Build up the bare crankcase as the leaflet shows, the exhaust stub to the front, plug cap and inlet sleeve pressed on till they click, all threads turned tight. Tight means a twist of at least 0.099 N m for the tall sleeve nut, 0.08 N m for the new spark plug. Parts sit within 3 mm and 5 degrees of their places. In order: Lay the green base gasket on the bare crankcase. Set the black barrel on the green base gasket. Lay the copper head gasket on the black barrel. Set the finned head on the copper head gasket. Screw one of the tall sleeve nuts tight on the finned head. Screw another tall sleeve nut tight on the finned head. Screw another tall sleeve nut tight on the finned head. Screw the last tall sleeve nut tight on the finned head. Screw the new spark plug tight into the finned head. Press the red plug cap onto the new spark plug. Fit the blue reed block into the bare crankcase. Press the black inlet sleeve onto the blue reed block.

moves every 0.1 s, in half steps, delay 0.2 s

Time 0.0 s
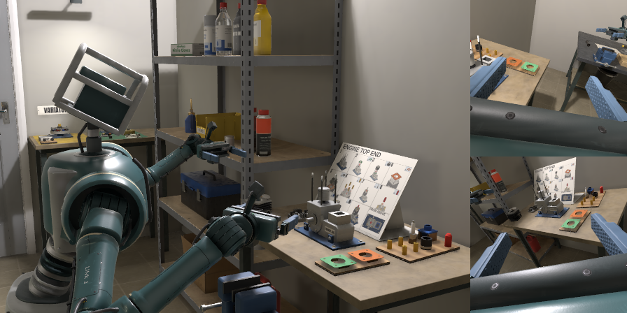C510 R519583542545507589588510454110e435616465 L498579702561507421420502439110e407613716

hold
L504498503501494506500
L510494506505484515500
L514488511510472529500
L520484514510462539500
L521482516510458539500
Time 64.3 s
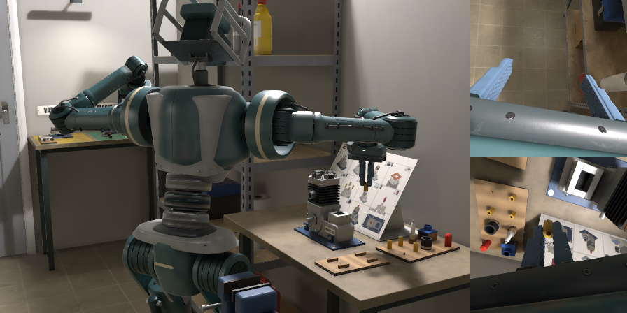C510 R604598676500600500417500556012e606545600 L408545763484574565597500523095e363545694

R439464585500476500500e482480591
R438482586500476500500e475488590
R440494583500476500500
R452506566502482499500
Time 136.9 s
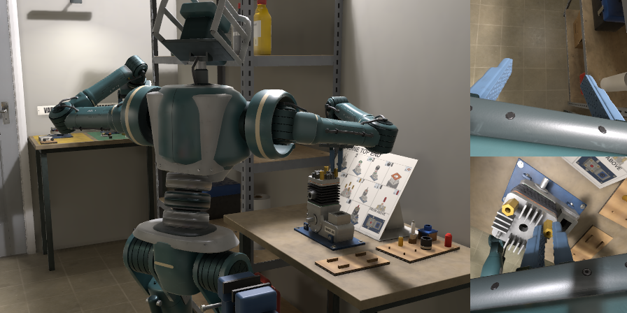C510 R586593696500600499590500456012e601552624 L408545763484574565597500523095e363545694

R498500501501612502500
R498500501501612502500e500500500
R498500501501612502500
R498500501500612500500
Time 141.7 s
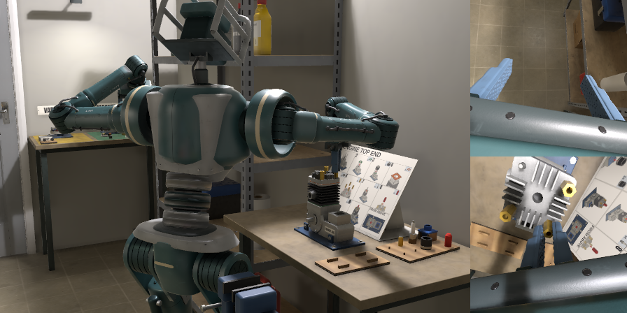C510 R586593696500600500557500582012e601549623 L408545763484574565597500523095e363545694

R498500501502618499500
R498500501503618501500
R498500501501618502500
R498500501500618500500
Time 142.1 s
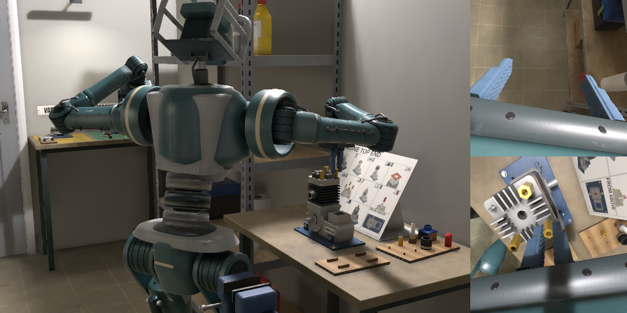C510 R586593696500600500600500498012e601551623 L408545763484574565597500523095e363545694

R498500501500618500500
R498500501500620500500
R498500501500618500500
R498500501502618499500
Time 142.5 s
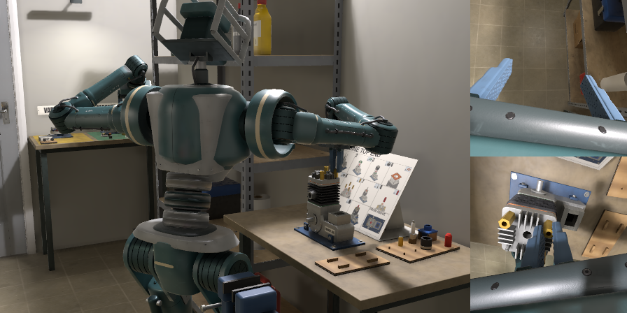C510 R586593696500600500571500429012e601552624 L408545763484574565597500523095e363545694

R498500501502618499500
R498500501501618502500
R498500501501618502500
R498500501501620502500e500502500
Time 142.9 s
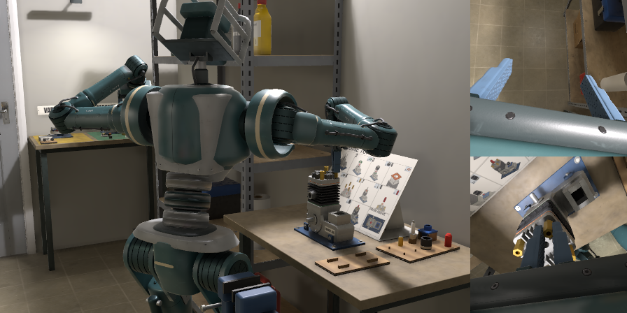C510 R586593696500600500491500400012e600554624 L408545763484574565597500523095e363545694

R498500501500610500500
R498500501500570500500
hold
hold
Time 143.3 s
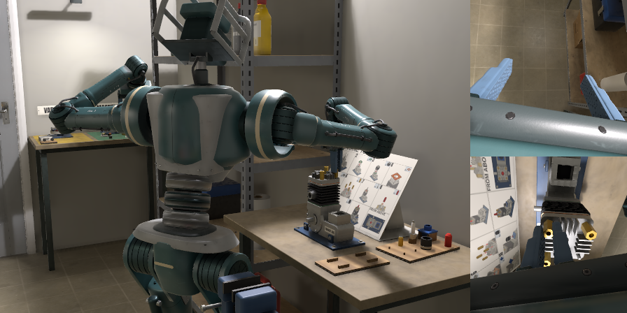C510 R586593696500600499422500438012e600555624 L408545763484574565597500523095e363545694

hold
R498500501500498500510
R498500501500488500509
R500500500500448500500
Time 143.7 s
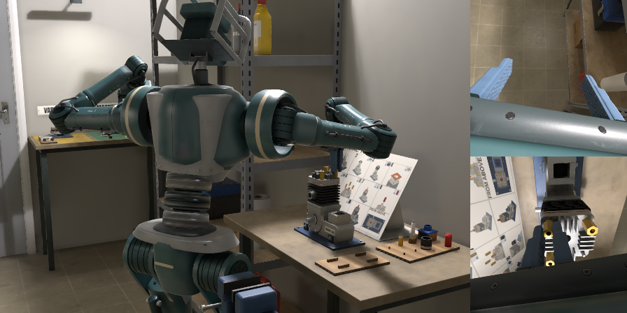C510 R585593696500600499419500442018e600555624 L408545763484574565597500523095e363545694

R502500499500406500500
R502500499500386500500
R500500500500384500500
R500500500500382500500
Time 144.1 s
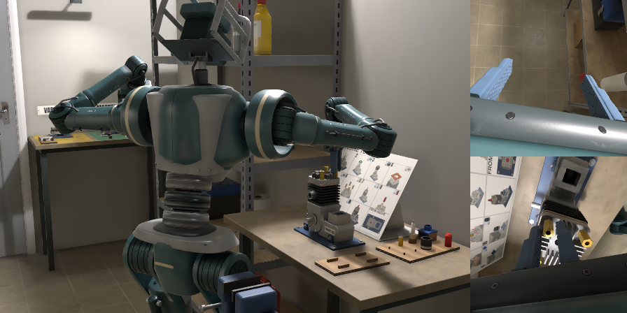C510 R585593696500600500464500407021e600554624 L408545763484574565597500523095e363545694

R500500500500382500500
R500500500500382500500
R500500500500382500500
R502500499500382500500
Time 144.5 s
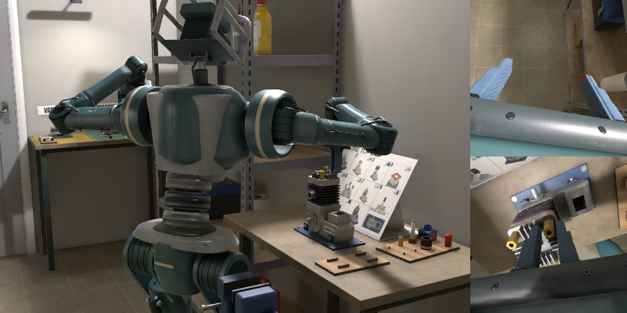C510 R585593696500600500538500407021e601553624 L408545763484574565597500523095e363545694

R502500499500382500500
R500500500500382500500
R498500501500382500500
R500500500500382500500
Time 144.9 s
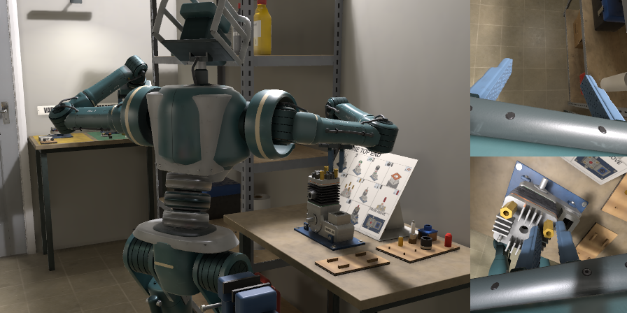C510 R586593696500600500595500470021e601551623 L408545763484574565597500523095e363545694

R500500500500384500500
R500500500500384500500
R500500500500382500500
R500500500500382500500
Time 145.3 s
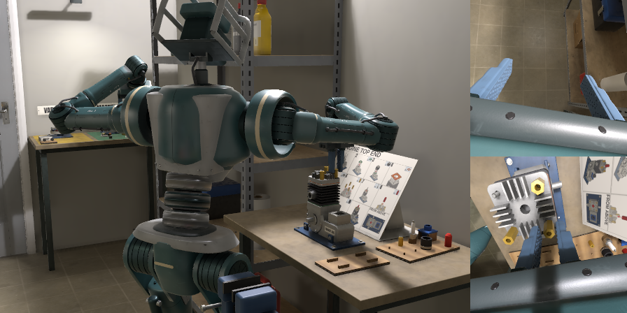C510 R585593696499600500585501553021e601550623 L408545763484574565597500523095e363545694

R500500500500382500500
R500500500500382500500
R500500500500382500500
R500500500500382500500
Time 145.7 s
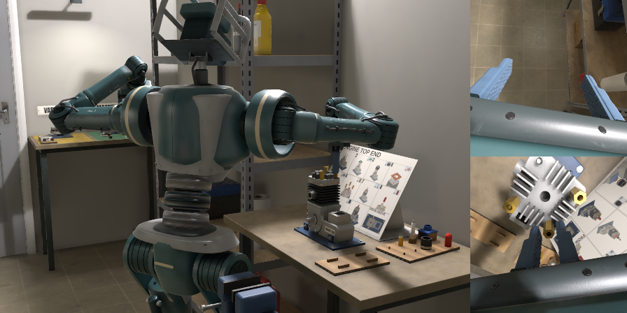C510 R585593696499600500515500599021e601549623 L408545763484574565597500523095e363545694

R500500500500382500500
R500500500500382500500
R500500500499390498487
R500500500499432498500
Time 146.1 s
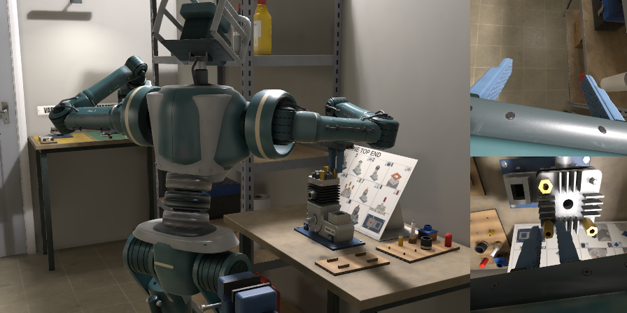C510 R585593696499600500434500575021e601548623 L408545763484574565597500523095e363545694

R500500500500474500500
hold
hold
hold
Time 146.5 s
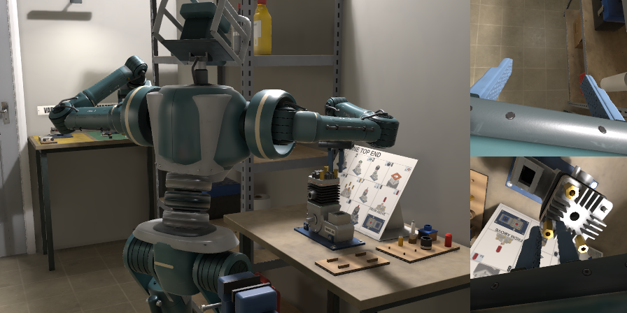C510 R585593696500600500409500541021e601548623 L408545763484574565597500523095e363545694

hold
hold
R498500501500508500500
R498500501500548500500
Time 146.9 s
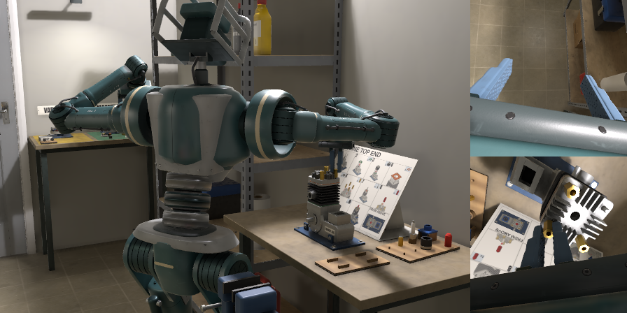C510 R586593696500600500409500541013e602548623 L408545763484574565597500523095e363545694

R498500501500592500500
R498500501500614500500
R500500500500618500500
R500500500502618499500e501498497
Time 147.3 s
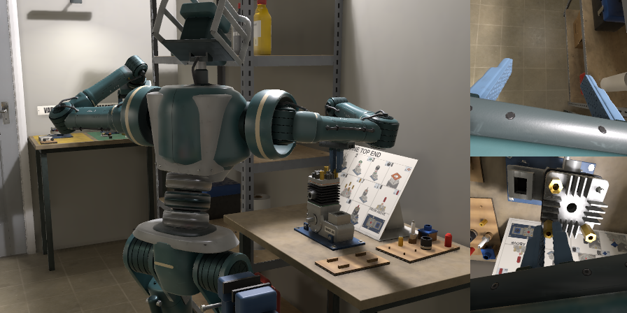C510 R586593696500600500436500577012e601548623 L408545763484574565597500523095e363545694

R500500500502618499500
R498500501501618502500
R498500501501618502500
R500500500500618500500
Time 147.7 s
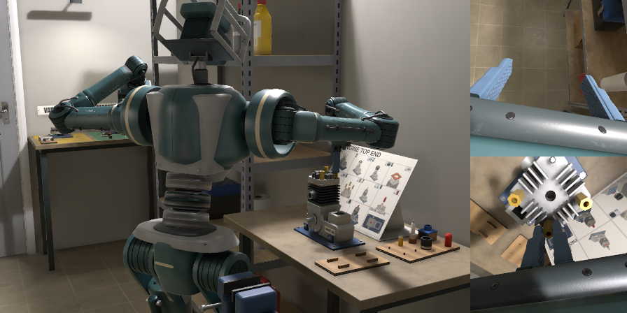C510 R586593696500600500518500598012e601548623 L408545763484574565597500523095e363545694

R500500500500620500500
R500500500502620499500
R500500500502618499500
R498500501500618500500
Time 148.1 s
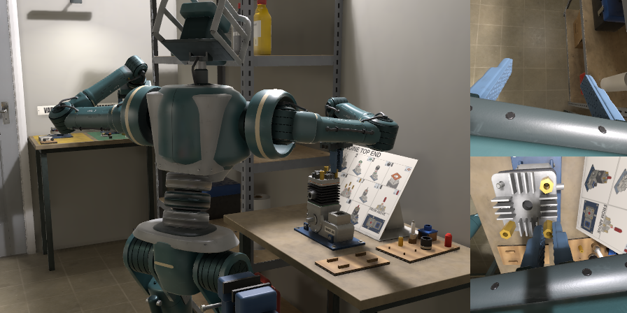C510 R586593696500600499587501549012e601550623 L408545763484574565597500523095e363545694

R498500501500618500500
R498500501501618502500
R498500501503618501500
R498500501502618499500
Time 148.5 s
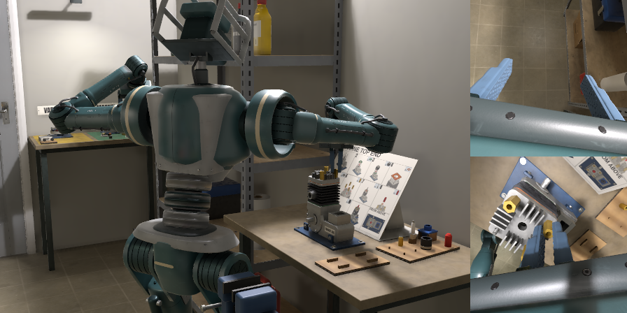C510 R586593696500600499594500466012e601551623 L408545763484574565597500523095e363545694

R498500501500618500500
R498500501501618502500
R498500501501618502500
R498500501501620502500
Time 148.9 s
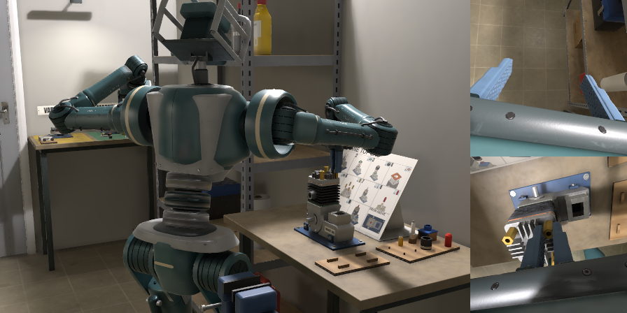C510 R586593696500600500534500406012e600553624 L408545763484574565597500523095e363545694

R498500501500618500500
R498500501500618500500
R498500501501610502510e500502500
R498500501503568501509
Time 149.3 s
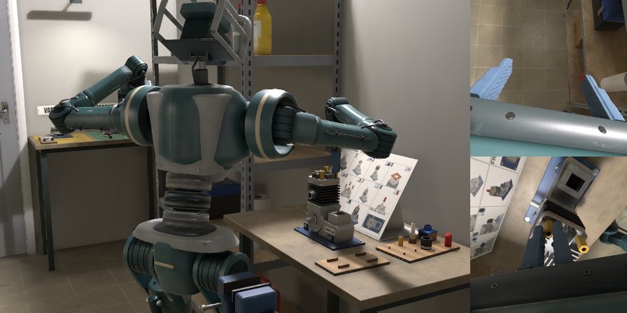C510 R586593696500600499450500414012e600555624 L408545763484574565597500523095e363545694

R498500501500514500500
R500500500500452500500
R502500499500406500500
R502500499500386500500
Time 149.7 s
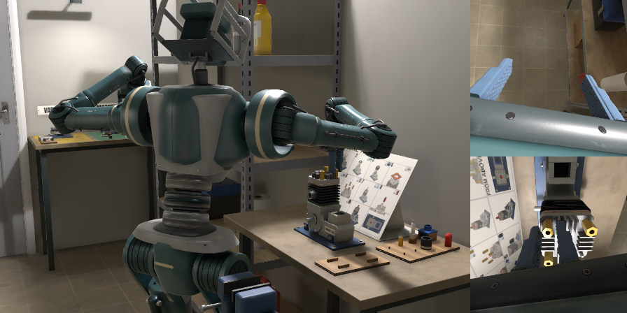C510 R585593696500600500423500436021e600555624 L408545763484574565597500523095e363545694

R500500500499384498500
R500500500499382498500
R500500500500382500500
R500500500500382500500
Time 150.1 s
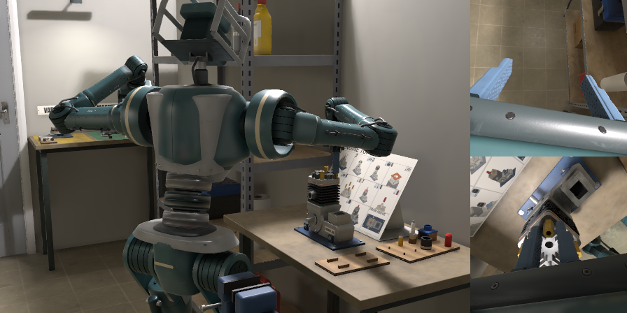C510 R585593696500600500495500400021e600554624 L408545763484574565597500523095e363545694

R500500500500384500500
R500500500500382500500
R502500499500382500500
R500500500500382500500
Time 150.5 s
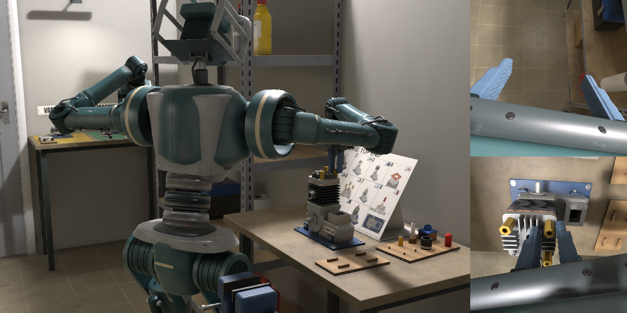C510 R585593696500600500573500432021e601552623 L408545763484574565597500523095e363545694

R500500500500382500500
R500500500500382500500
R500500500499382498500
R500500500499382498500
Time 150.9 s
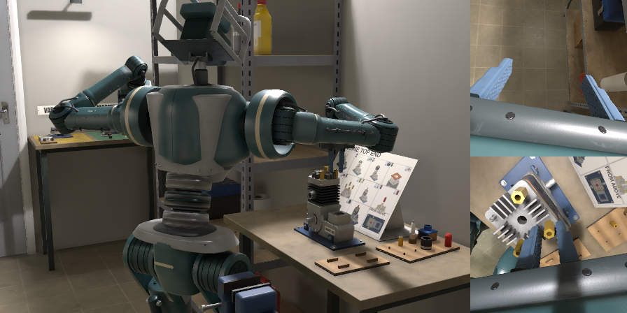C510 R585593696499600500599501512021e601551623 L408545763484574565597500523095e363545694

R500500500500382500500
R500500500500382500500
R500500500500384500500
R500500500500384500500
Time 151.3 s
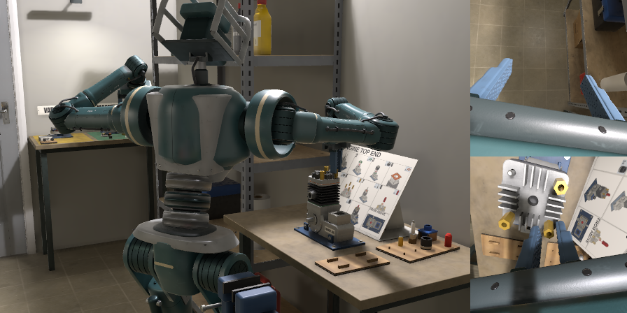C510 R585593696500600500554500584021e601550623 L408545763484574565597500523095e363545694

R500500500500382500500
R500500500500382500500
R500500500499384498500
R500500500499382498500
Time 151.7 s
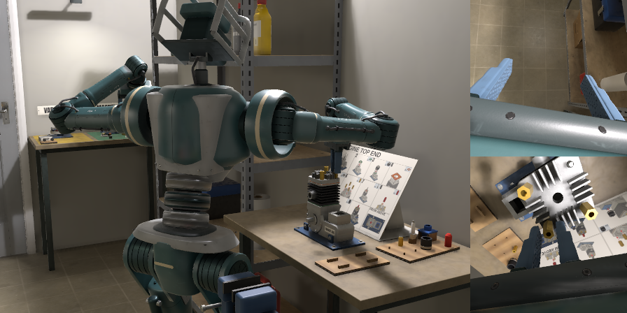C510 R585593696500600500461499592021e602549623 L408545763484574565597500523095e363545694

R500500500498390501487
R500500500498430501500
R500500500500474500500
hold
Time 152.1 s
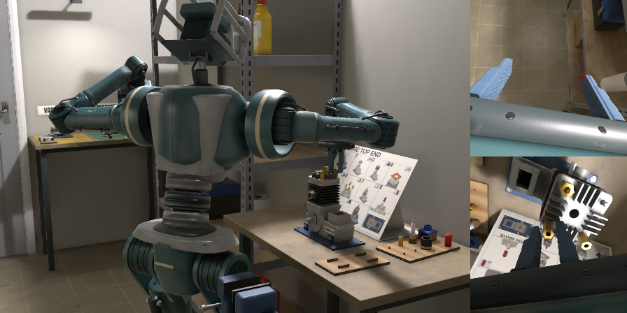C510 R585593696499600500411500546017e602548623 L408545763484574565597500523095e363545694

hold
hold
R498500501500548500500
R498500501500596500500
R498500501500618500500
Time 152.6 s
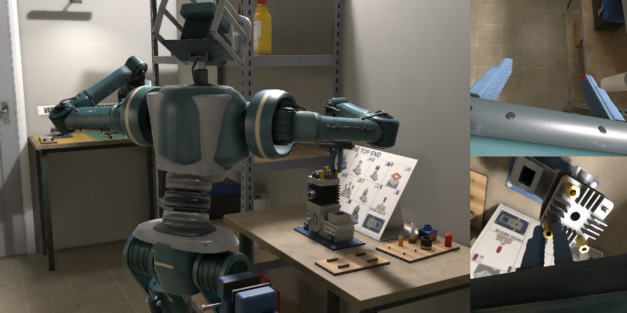C510 R586593696500600500411500545013e602548623 L408545763484574565597500523095e363545694

R498500501500618500500
R500500500500618500500
R500500500500618500500e501498497
R500500500502618499500
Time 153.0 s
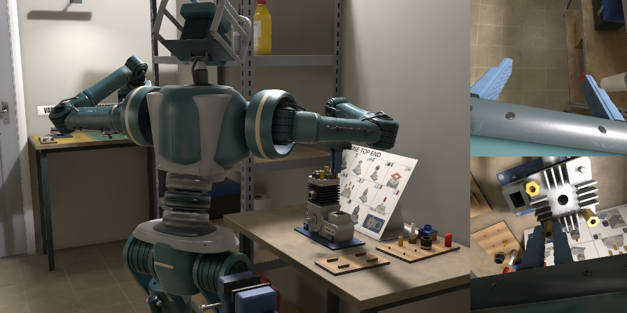C510 R585593696500600499485500599013e601549623 L408545763484574565597500523095e363545694

R500500500502618499500
R500500500500618500500
R500500500501618502500
R500500500501618502500
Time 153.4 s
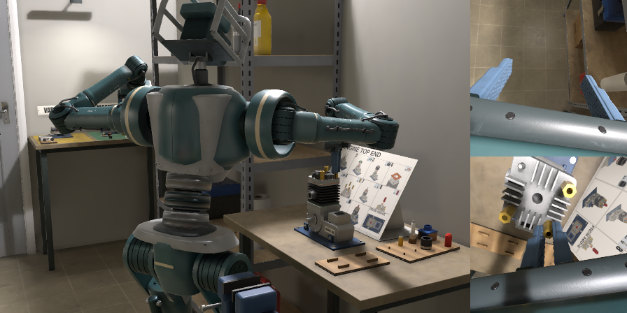C510 R586593696500600500558500581013e601549623 L408545763484574565597500523095e363545694

R500500500500618500500
R500500500500618500500
R498500501500618500500
R498500501500618500500
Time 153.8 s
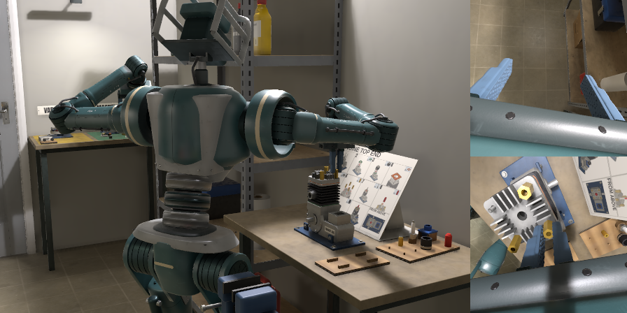C510 R586594696499600500600501508012e601550623 L408545763484574565597500523095e363545694

R498500501500618500500
R497500499500618500500
R498500501500618500500
R498500501500618500500
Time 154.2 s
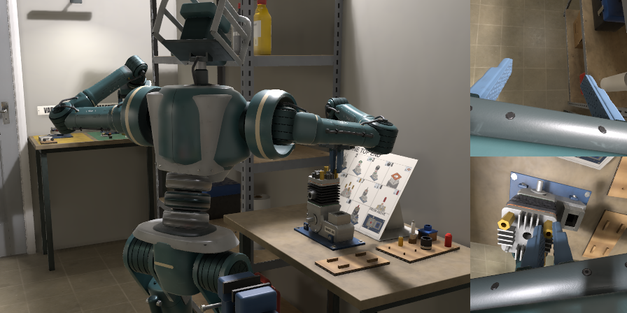C510 R586594696500600500570500429012e601552623 L408545763484574565597500523095e363545694

R498500501500618500500
R498500501500618500500
R498500501502618499500
R498500501502618499500
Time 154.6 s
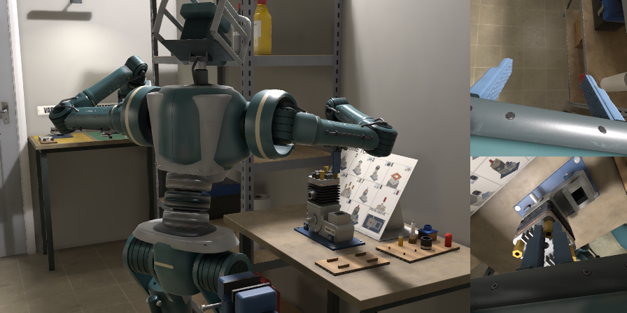C510 R586594696500600499480499402012e600554624 L408545763484574565597500523095e363545694

R498500501501610502510
R498500501501568502509
R498500501500516500500
R500500500500454500500
